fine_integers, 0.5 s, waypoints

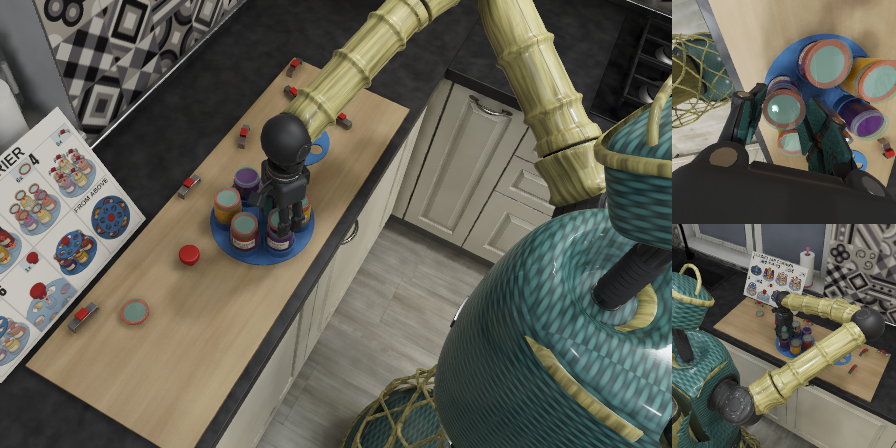R 593 -17 1041, 0 0 -100, 91 -42 0, 52. Base. Camera 234 544 2036, 22 -51 -83, -84 -54 11
59334,-1661,104062,-26442,-16946,-74,5176,0,0,0

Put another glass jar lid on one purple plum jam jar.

59293,-1581,103297,-26477,-16971,13,4218,-2,3,-4
